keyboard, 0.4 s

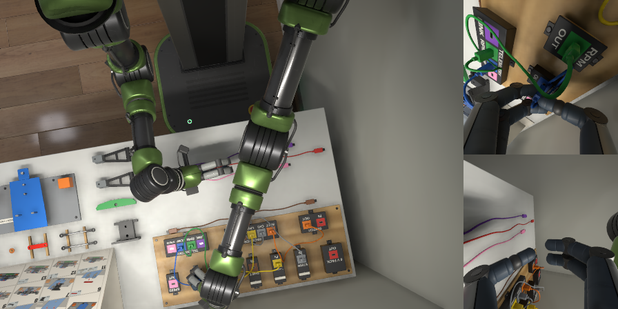R 2 1287 65, 94 25 24, 23 -97 11, 13, tips 0 -16 129, 12 15 130, -12 15 131. L -95 1361 -251, -46 88 11, 48 36 -80, 0, tips 0 5 126, 12 -11 133, -12 5 126. Base. Camera 1401, 0 100 8, 100 0 0

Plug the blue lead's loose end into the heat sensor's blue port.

L> d1 f9 e3
